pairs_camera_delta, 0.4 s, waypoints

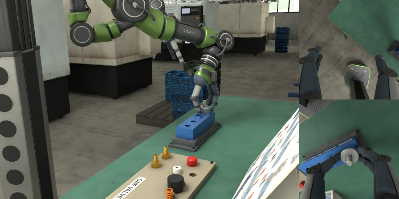R 194 28 1076, 2 96 26, 78 -18 60, 35, tips 0 -26 145, 12 26 146, -12 26 146. L 128 -184 1343, 40 86 31, 9 30 -95, 126, tips 0 75 145, 12 -74 147, -12 -74 147. Base. Camera 397, -3 -96 -26

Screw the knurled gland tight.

R: position x=+0 y=+0 z=+0 rotation rx=-0.5 ry=-23.0 rz=-6.9 grip=+5 thumb thumb_x=+0 thumb_y=-4 thumb_z=+0 index index_x=+0 index_y=+4 index_z=+0 middle middle_x=+0 middle_y=+3 middle_z=+0 | L: position x=+0 y=+0 z=+0 rotation rx=+0.1 ry=+0.0 rz=+0.0 | base forward=+0 left=+0 turn_left=+0.0
